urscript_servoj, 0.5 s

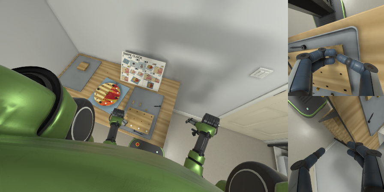R joints 11 -14 110 -14 -102 -69, 384 -253 978, 24 35 -91, 52 74 42, 56, tips 0 -37 145, 12 36 147, -12 36 147. L joints 16 -28 102 -20 -62 -118, 248 267 870, -11 -29 -95, 32 89 -31, 1, tips 0 10 129, 12 -8 131, -12 -9 130. Torso joints 842. Base. Camera 91 21 1828, 43 16 -89, 34 -94 0
servoj([0.1976, -0.2400, 1.9181, -0.2417, -1.7791, -1.1981]) # right
rq_move(142) # right
set_thumb([0.000, -0.037, 0.145]) # right
set_index([0.012, 0.036, 0.147]) # right
set_middle([-0.012, 0.036, 0.147]) # right
servoj([0.2760, -0.4897, 1.7784, -0.3515, -1.0838, -2.0602]) # left
rq_move(252) # left
set_thumb([0.000, 0.010, 0.129]) # left
set_index([0.012, -0.008, 0.131]) # left
set_middle([-0.012, -0.009, 0.130]) # left
set_torso([0.842])
set_base([0.000, 0.000, 0.0000])

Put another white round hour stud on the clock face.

servoj([0.2759, -0.5062, 1.8415, -0.3436, -1.1277, -2.0779]) # left
rq_move(255) # left
set_thumb([0.000, 0.008, 0.128]) # left
set_index([0.012, -0.007, 0.130]) # left
set_middle([-0.012, -0.007, 0.130]) # left
set_base([0.000, 0.000, -0.0003])
